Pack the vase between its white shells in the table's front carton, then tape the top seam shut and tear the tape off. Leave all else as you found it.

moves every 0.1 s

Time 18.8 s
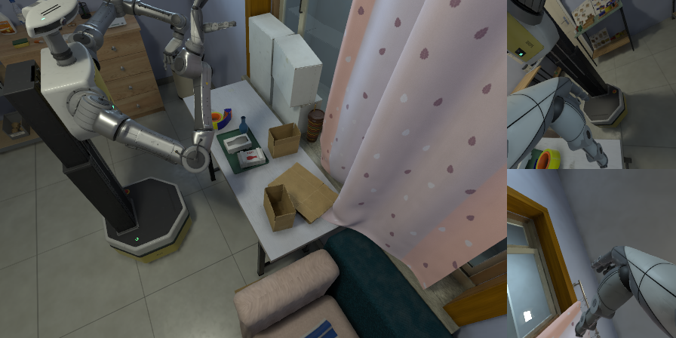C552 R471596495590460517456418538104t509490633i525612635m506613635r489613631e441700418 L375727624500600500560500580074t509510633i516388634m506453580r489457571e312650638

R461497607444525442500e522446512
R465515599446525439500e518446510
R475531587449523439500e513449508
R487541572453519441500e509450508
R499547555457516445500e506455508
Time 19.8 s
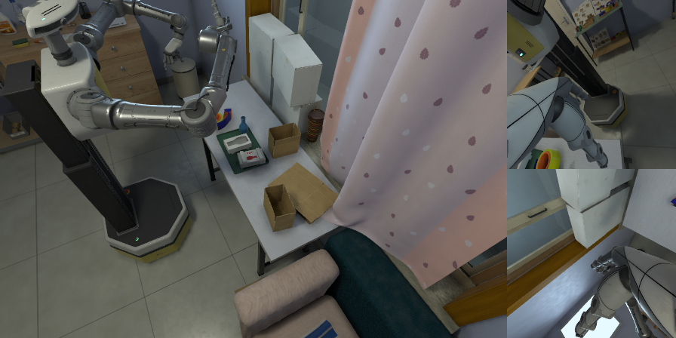C552 R460628561490453588530583548104t509490633i525612635m506613635r489613631e450654423 L375727624500600500560500580074t509510633i516388634m506453580r489457571e312650638

R504505499
hold
hold
hold
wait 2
R498498498
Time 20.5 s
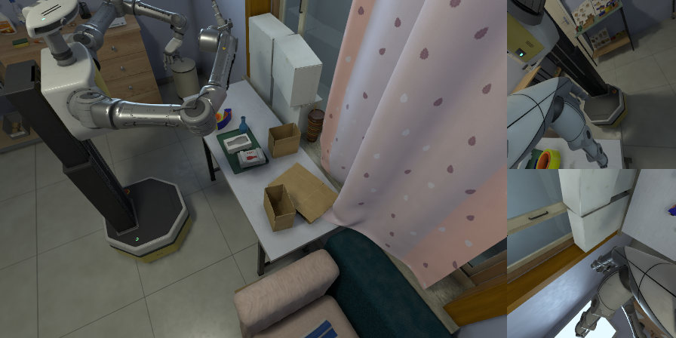C552 R461629561489455589531583546104t509490633i525612635m506613635r489613631e450652423 L375727624500600500560500580074t509510633i516388634m506453580r489457571e312650638

R497498497
hold
hold
hold
R499499499
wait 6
R499504498497500498500t500501500i500499500m500499500r500499500
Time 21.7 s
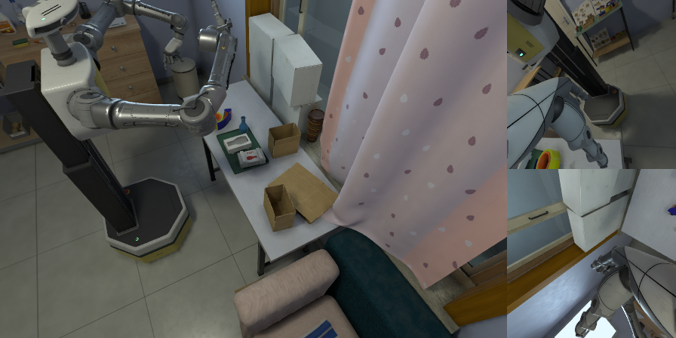C552 R461628561489455589531583546104t509490633i525612635m506613635r489613631e450652423 L375727624500600500560500580074t509510633i516388634m506453580r489457571e312650638

R498511498494499497500t501504501i500496501m500496500r500496500
R498519498489497495500t501507500i500493500m500492500r500493500
R498526499485497493500t501509500i500491500m500490500r500491500
R497534499481496491500t502509500i500491500m500490500r500490500
R496539500478495490500t502510500i500491500m500490500r500489500
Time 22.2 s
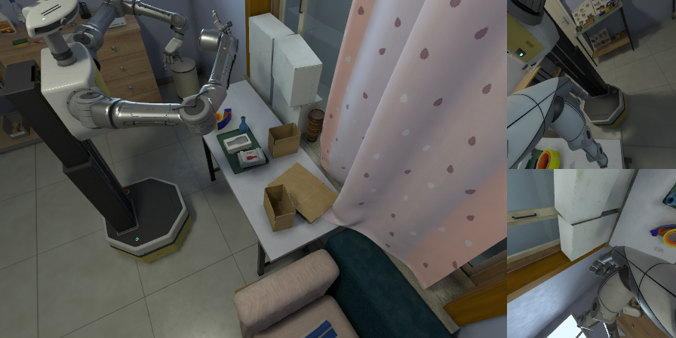C552 R460639561483474595538587531087t510499634i525602635m506603635r489604631e450651423 L375727624500600500560500580074t509510633i516388634m506453580r489457571e312650638

R496542500476495489500t502510500i500490500m500490500r500489500
R496542501476495489500t502510500i500489500m500489500r500490500
R496542501476495489500t502510500i500489500m500489500r500490500
R495542501476495488500t502511500i500490500m500489500r500490500
R495543502475495488500t502510501i500490500m500490500r500489500
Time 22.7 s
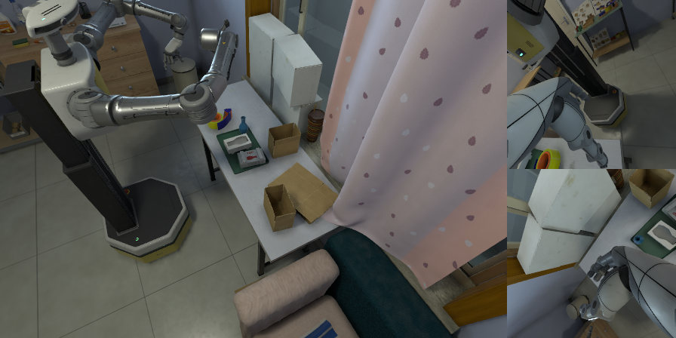C552 R458667562472525593556582494050t513517634i525584636m506584635r489585631e450644432 L375727624500600500560500580074t509510633i516388634m506453580r489457571e312650638

R495543502475495489500t501509501i500490500m500490500r500489500
R495543503475495489500t501509500i500489500m500490500r500489500
R495543503475495488500t502510500i500489500m500489500r500490500
R495543503476495488500t501506500i500494500m500495500r500495500e494490544
R494544503476495489500t501504500i500496500m500496500r500496500
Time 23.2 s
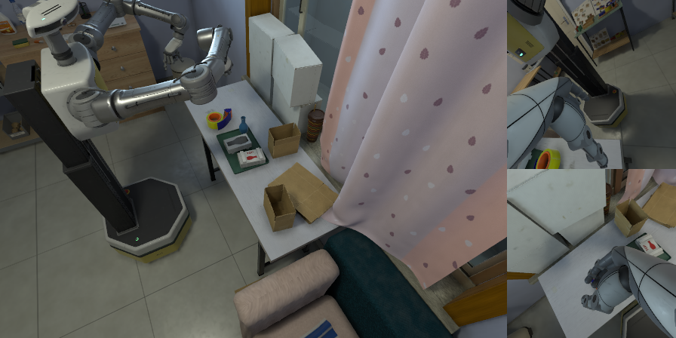C552 R456693563474568568574559468020t515531634i525568636m506568635r489569631e449639450 L375727624500600500560500580074t509510633i516388634m506453580r489457571e312650638

R494544503475496489500t500500499m500499500
R494545504475496488500t500506498i500495498m500497499
R494545505476495488500t500501500i500500499m500499500
R493546505476495488500i500499500
R493546504476495488500t500506498i499497499m500498499
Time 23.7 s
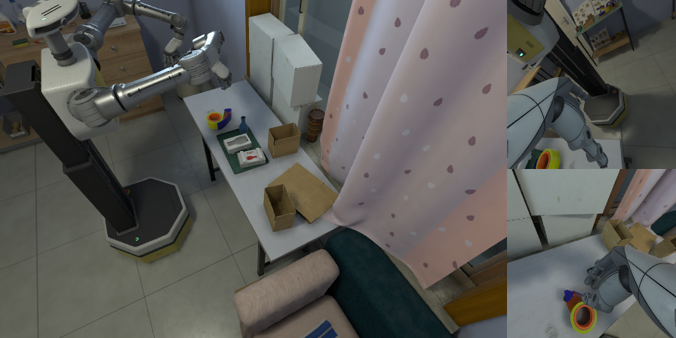C552 R454717564485593533585529457015t516535634i525565635m506566635r489567631e441641478 L375727624500600500560500580074t509510633i516388634m506453580r489457571e312650638

R493546504477495489500t501515495i499492497m500495498
R494545503482496491500t500500501i500503501m500501500
R495543502489498494500t499494503
R497535500495499496500
R499524498
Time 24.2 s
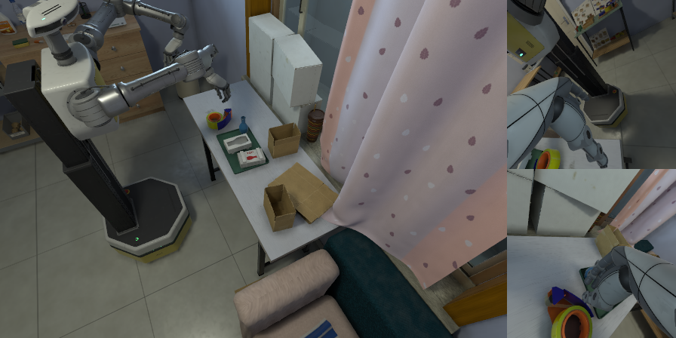C552 R452742565500600500591500458014t516536634i524566636m506566635r489567631e431653497 L375727624500600500560500580074t509510633i516388634m506453580r489457571e312650638

R499512498
hold
R499500499500500500500
hold
hold
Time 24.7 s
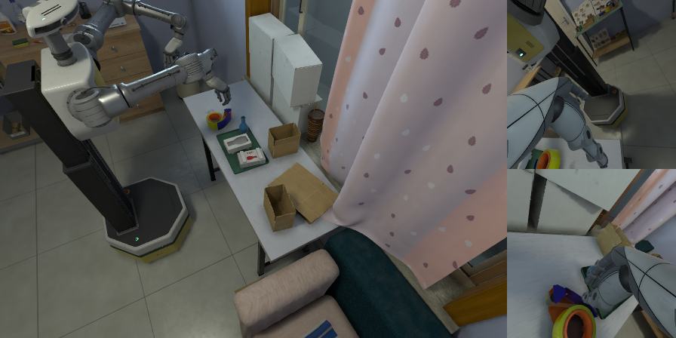C552 R452746565500600500591499458015t516535635i524566636m506566635r489567631e431656498 L375727624500600500560500580074t509510633i516388634m506453580r489457571e312650638

hold
hold
hold
R500499499
hold
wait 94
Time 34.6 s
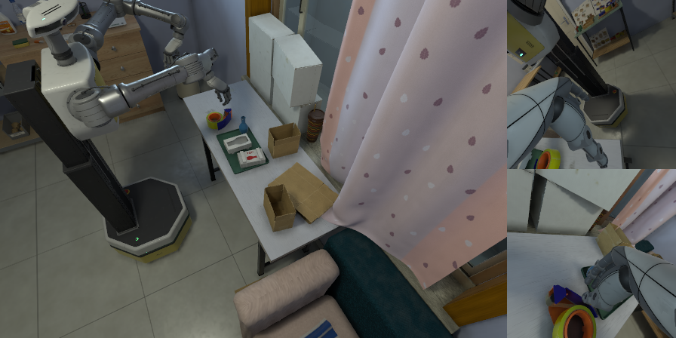C552 R452746565500600500591500458015t516535635i524566636m506566635r489567631e431656498 L375727624500600500560500580074t509510633i516388634m506453580r489457571e312650638

R502506497
R504515496
R506524495
R508529494500501500500
R509531493
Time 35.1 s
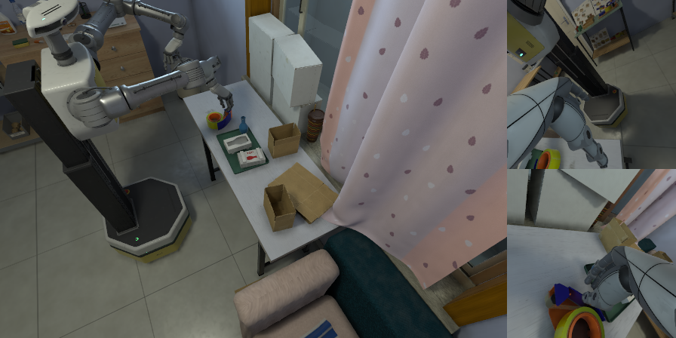C552 R456758563500600499590500457015t516535635i524566636m506566635r489567631e430663498 L375727624500600500560500580074t509510633i516388634m506453580r489457571e312650638

R508528494
R504523496
R501518497
R500515498
R500515498
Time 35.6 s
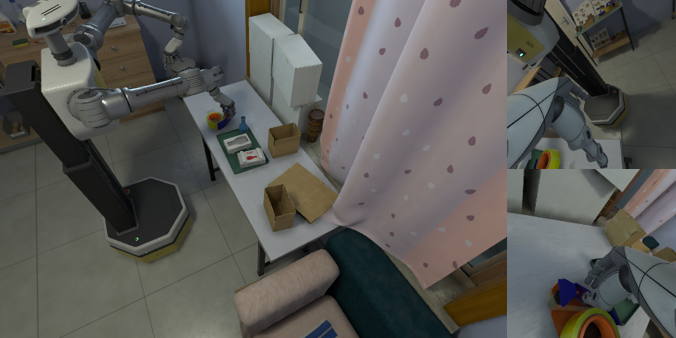C552 R457768562500600499590500457015t516535635i524566636m506566635r489567631e429672499 L375727624500600500560500580074t509510633i516388634m506453580r489457571e312650638

R500514499
R500512499t501503500i500498500m500499500r500498500
R499507499t501506500i500494500m500496500r500495500
Rt501506500r500495500
Rt501505500i500494500m500496500r500495500
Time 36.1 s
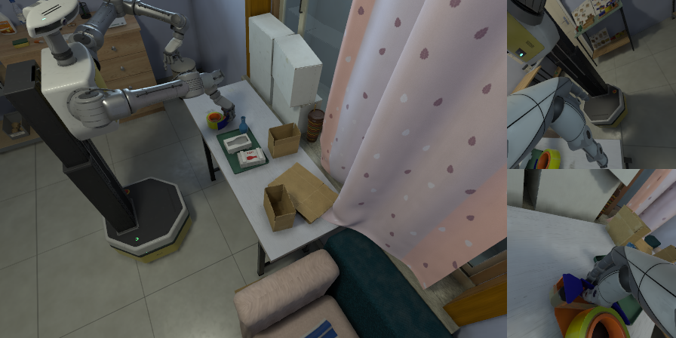C552 R457774562500600499590500457006t517540635i525562636m506563635r489562631e427676500 L375727624500600500560500580074t509510633i516388634m506453580r489457571e312650638

Rt500500499i500494500m500496501r500495500
Ri500494499m500496500r500495500
Ri500498499m500495500r500496500
R499499498t501508498i499495498m500498499r500495500
Rt503524491i498489495m500495497
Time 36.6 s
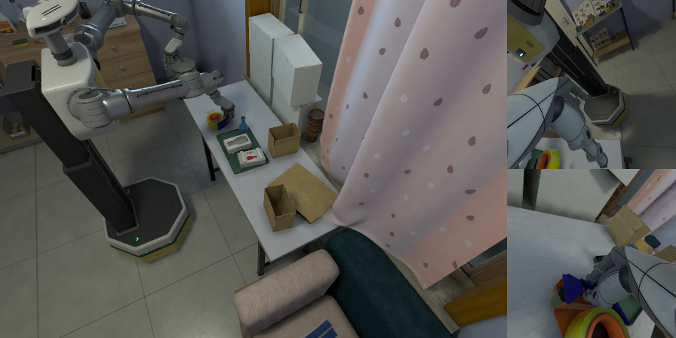C552 R457774562500600499590500457000t517541634i525556635m506557635r489556632e427676500 L375727624500600500560500580074t509510633i516388634m506453580r489457571e312650638

Rt505536482i496481491m499492494r500494497
Rt505538480i495479490m499491495r500492496
Rt505537480
R499497499t505536481i495478489r500494497
R499490499t504536481
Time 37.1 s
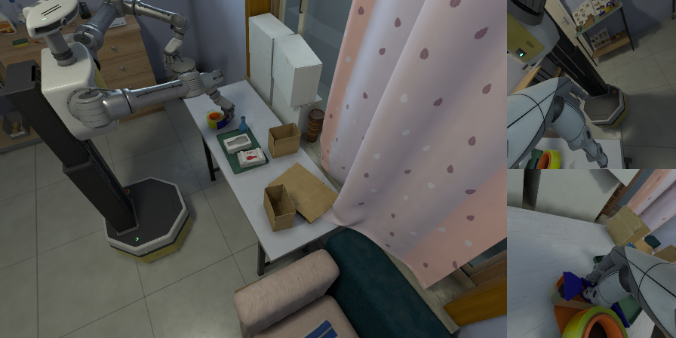C552 R457773562500600499590500457000t517543634i525556636m505556634r488554631e427676500 L375727624500600500560500580074t509510633i516388634m506453580r489457571e312650638

R499482499t504537481
R499474499t504537480
R500469498t504537480i496477488
R500459498t504537480m500493496
R499451498t504537480
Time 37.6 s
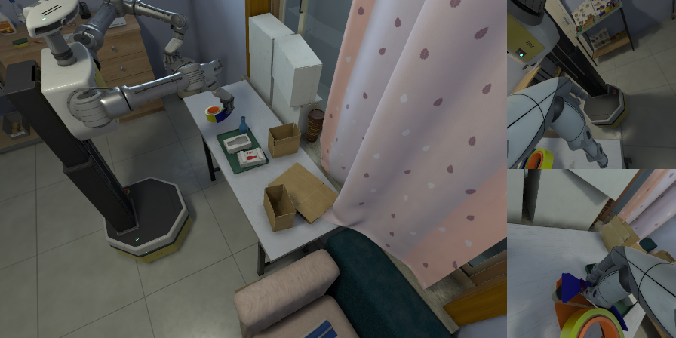C552 R457757562501600500590499457000t517542634i524556635m505556634r488553631e431665498 L375727624500600500560500580074t509510633i516388634m506453580r489457571e312650638

R499445499t504537480
R499443498t504537480
R499443493500501502500t504537480
R499447485501503504500t504537480
R499462466502506509500t504537480
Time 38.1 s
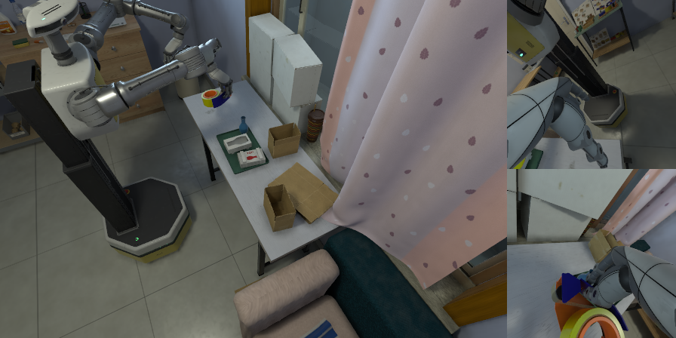C552 R457731559499600501590501456000t517542634i524556635m505556634r488553631e435645490 L375727624500600500560500580074t509510633i516388634m506453580r489457571e312650638

R499478447504509514500t504537480
R499489435504511516500t504537480
R498494433504512517500t503537480m500494497
R497497433504512518500t503537480
R496497433504512518500t503537480
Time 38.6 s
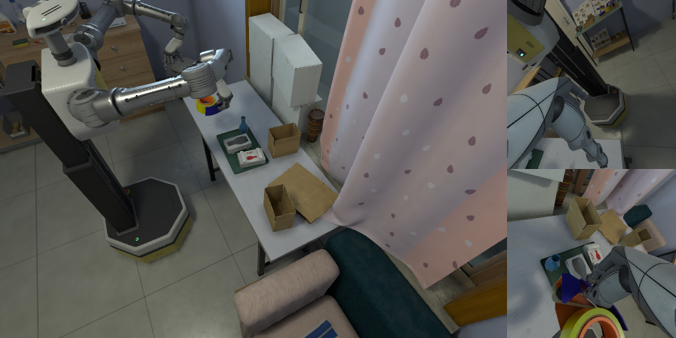C552 R455724525471595513573531439000t517542634i524556635m505556634r488553631e448640456 L375727624500600500560500580074t509510633i516388634m506453580r489457571e312650638

R496497432504511518500t503537480
R497497432505511518500t503537480
R497498431505512518500t503537480
R497498431504512517500t503537480
R496499432504511517500t503537480e484506435
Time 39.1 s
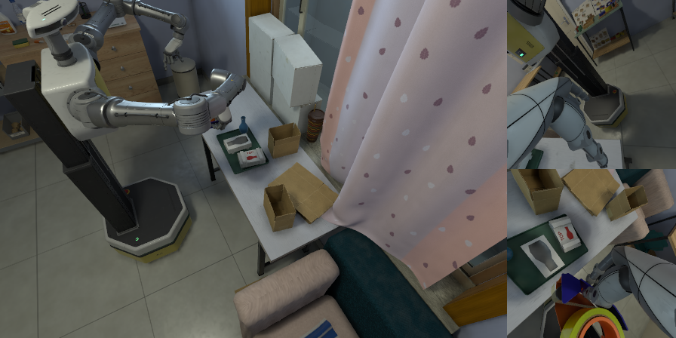C552 R453723493451583528549553431000t517542634i524556635m505556634r488553631e448644415 L375727624500600500560500580074t509510633i516388634m506453580r489457571e312650638

R496499434504511517500t503537480e480504440
R496499439504510516500t503537480
R496499447504509514500t503537480
R498499461503507510500t503537480
R498499475502504507500t502537480
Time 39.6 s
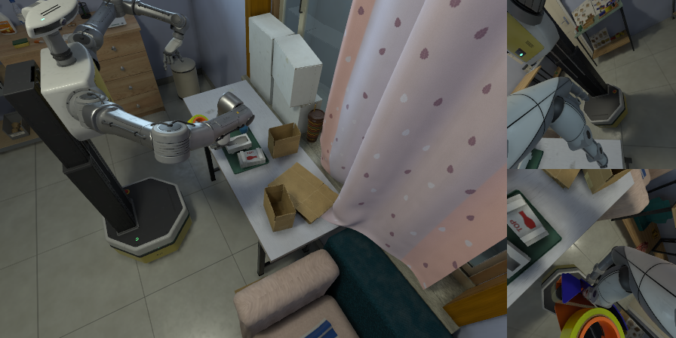C552 R451722464438565544521567429000t517542634i524556635m505556634r488553631e436645388 L375727624500600500560500580074t509510633i516388634m506453580r489457571e312650638

R498499488t502537480
Rt502537480
Rt502537480
Rt502537480
R499499499500500501500t502537479
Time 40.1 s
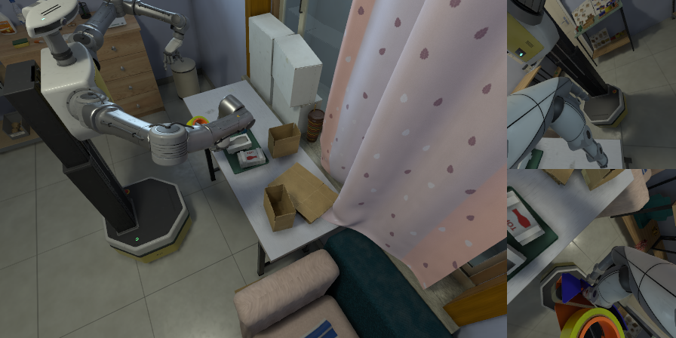C552 R451722462437564544519568429000t517542634i524556635m505556634r488553631e435645386 L375727624500600500560500580074t509510633i516388634m506453580r489457571e312650638

Rt502537479
Rt502537480
Rt502537480m501495497
Rt502537480
Rt502537480
Rt501537480m499495498
Rt501537480
Rt501537480
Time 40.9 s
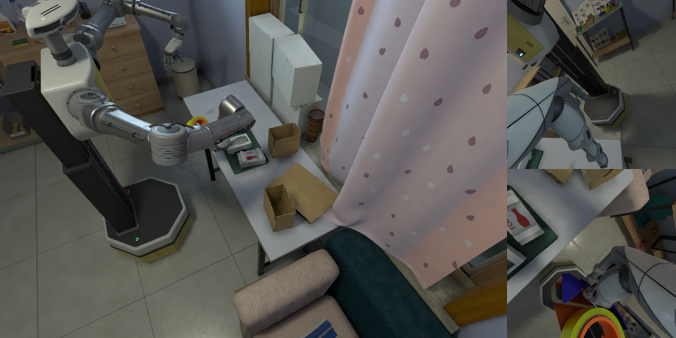C552 R451722462437564544519568429000t517542634i524556635m506556634r489553631e435645386 L375727624500600500560500580074t509510633i516388634m506453580r489457571e312650638

Rt501537480
Rt501537480
Rt501537480
Rt501537480
Rt501537480
Rt501537480
Rt501537480
Rt501537480
Rt501537480
Rt501537480
Rt501537480
Rt500537480r501494497
Rt500537480
Rt500537480
Rt500537480r500495497
Rt500537480
Rt500537480
Rt500537480
Rt500537480
Rt500537480
Rt500537480
Rt500537480
Rt500537480
Rt500537480
Rt500537480
Rt500537480 B501499498
Rt500537480 B503493490
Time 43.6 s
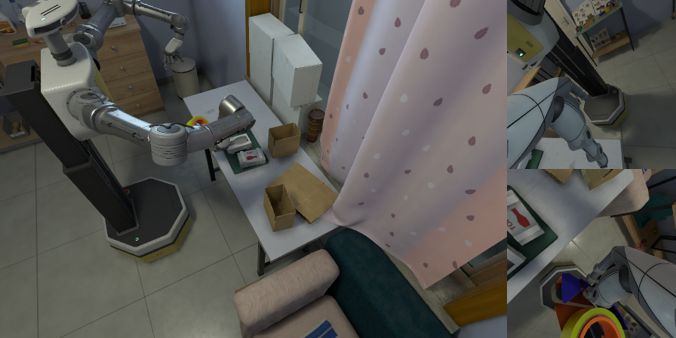C552 R451722462437564544518568429000t517542634i524556635m506556634r489554631e435645386 L376727624500600500560500580074t509510633i516388634m506453580r489457571e312650638

Rt500537480 B507482477
Rt500537480r500496498 B512471463
Rt499537480 B516461451
Rt499537480 B518453440
Rt499537480r500495498 B519447432
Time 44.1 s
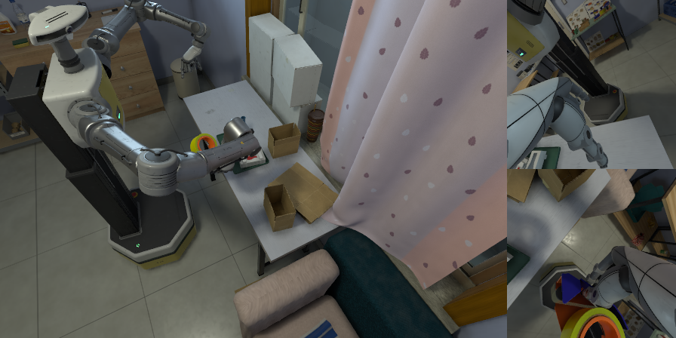C552 R458722434443564552509568427000t517542634i524556635m506556634r489554631e432645355 L404727604500600500569500572074t509510633i516388634m506453580r489457571e349650623

Rt499537480 B520444428
Rt499537480 B521443427
Rt499537480 B520445429
Rt499537480 B519449434
Rt499537480r501494497 B517456443
